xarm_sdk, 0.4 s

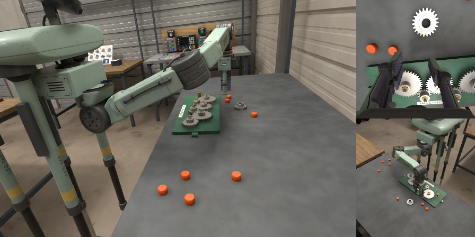R 673 322 90, 0 0 -100, -12 -99 0, 47. Base. Camera 639 -640 387, -19 89 -41, 98 16 -11
arm.set_servo_cartesian([673.0, 322.4, 89.8, -179.8, 0.3, -6.8])
arm.set_gripper_position(336)
base.move(0.0, 0.0, 0.0)

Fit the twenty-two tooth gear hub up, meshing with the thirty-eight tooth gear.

arm.set_servo_cartesian([734.5, 295.1, 65.2, -180.0, -0.1, -6.8])
